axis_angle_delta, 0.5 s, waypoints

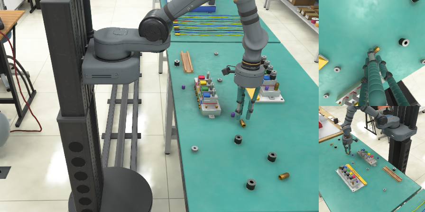R 549 -129 35, 1 -9 -100, 6 -99 9, 29. Base. Camera 165 -1079 759, 5 81 -58, 100 -5 3

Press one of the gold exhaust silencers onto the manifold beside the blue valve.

position: -0.1 -0.1 -0.8; rotation: -0.99 0.14 0.06 0.8
base: 0.0 0.0 0.0
